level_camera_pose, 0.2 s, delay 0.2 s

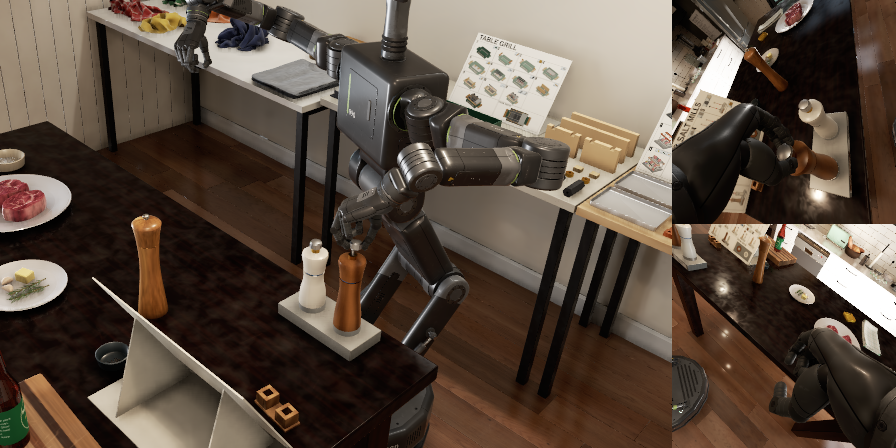R -333 754 2019, 23 97 -11, -41 0 -91, 15, tips 17 26 107, 18 68 107, 6 44 74, -10 40 66, -21 39 60. L 93 809 1259, -1 100 0, 98 1 -19, 16, tips 16 -30 124, 24 -59 125, 6 -62 124, -10 -43 56, -22 -41 51. Base. Camera 1056, 3 52 85, 100 -7 0
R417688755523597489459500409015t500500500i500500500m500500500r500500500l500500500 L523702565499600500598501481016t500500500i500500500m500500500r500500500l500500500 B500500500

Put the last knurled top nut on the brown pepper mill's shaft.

L523701565500600500598500481001t499489497i499504499m499506498l501501500
